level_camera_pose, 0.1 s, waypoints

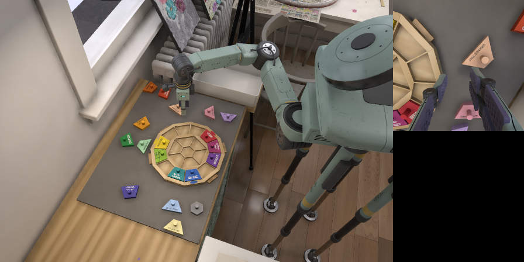R -38 1087 897, 0 100 -1, 1 1 100, 38. Base. Camera 1172, 1 82 58, 100 -2 0
R490772474500600499501501600038 B500500500

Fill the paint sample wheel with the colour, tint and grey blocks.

R481772488500600500485500599038
